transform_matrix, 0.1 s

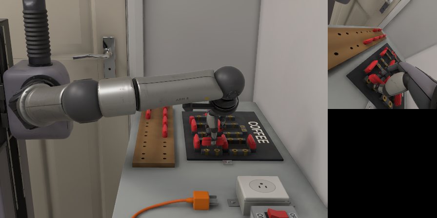R 518 -233 33, 0 3 -100, 4 100 3, 9, tips 12 28 104, 21 49 105, 6 50 105, -8 36 47. Base. Camera 364 -1133 426, 3 94 -33, 100 -3 0
matrix: -0.999 0.044 -0.001 0.518 0.044 0.999 0.027 -0.233 0.002 0.027 -1.000 0.033; gripper: 0.009; thumb: 0.012 0.028 0.104; index: 0.021 0.049 0.105; middle: 0.006 0.050 0.105; ring: -0.008 0.036 0.047
base: 0.000 0.000 0.000

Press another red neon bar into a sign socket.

matrix: -0.999 0.045 0.002 0.517 0.045 0.999 0.025 -0.233 -0.001 0.025 -1.000 0.031; gripper: 0.000; thumb: 0.015 0.047 0.097; index: 0.018 0.038 0.101; middle: 0.004 0.042 0.101
